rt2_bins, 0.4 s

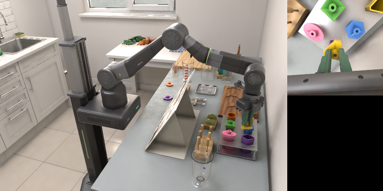R 765 -103 1014, 0 0 -100, 69 72 0, 16. Base. Camera 705 -1079 1685, -34 80 -50, 93 36 -6

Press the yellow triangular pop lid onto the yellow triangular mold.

0 136 198 128 129 129 136 255 128 128 128
